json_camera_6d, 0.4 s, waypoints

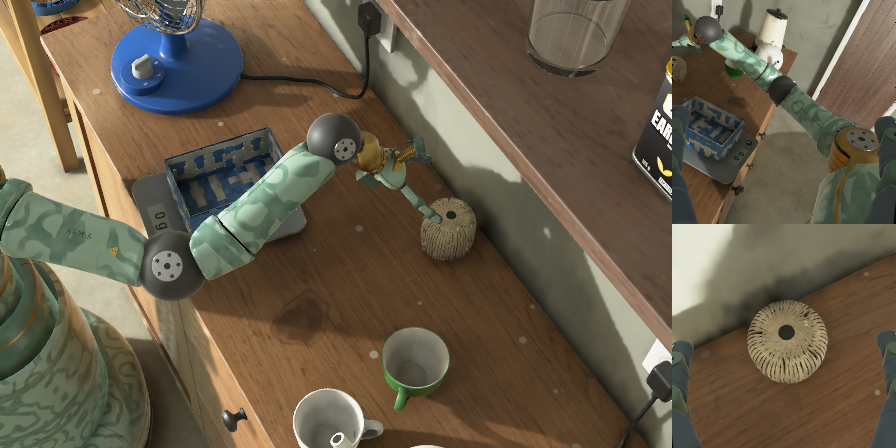R 127 -48 1376, 75 32 58, 8 82 -56, 83, tips 0 -49 96, 0 49 97. L -417 -370 1270, 64 71 -29, -70 38 -60, 83, tips 0 50 96, 0 -49 97. Camera 2046, 2 -56 -83
{"right": {"position": [0.127, -0.048, 1.376], "rotation": [0.658, -0.468, -0.589, 0.084, 0.824, -0.561], "gripper": 0.083, "thumb": [0.000, -0.049, 0.096], "index": [0.000, 0.049, 0.097]}, "left": {"position": [-0.417, -0.370, 1.270], "rotation": [0.316, -0.584, -0.747, -0.703, 0.384, -0.598], "gripper": 0.083, "thumb": [0.000, 0.050, 0.096], "index": [0.000, -0.049, 0.097]}}

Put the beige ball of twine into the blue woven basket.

{"right": {"position": [0.140, -0.049, 1.377], "rotation": [0.656, -0.463, -0.596, 0.068, 0.823, -0.564], "gripper": 0.083, "thumb": [0.000, -0.049, 0.096], "index": [0.000, 0.049, 0.097]}, "left": {"position": [-0.417, -0.370, 1.270], "rotation": [0.316, -0.584, -0.748, -0.704, 0.385, -0.597], "gripper": 0.083, "thumb": [0.000, 0.050, 0.096], "index": [0.000, -0.049, 0.097]}}
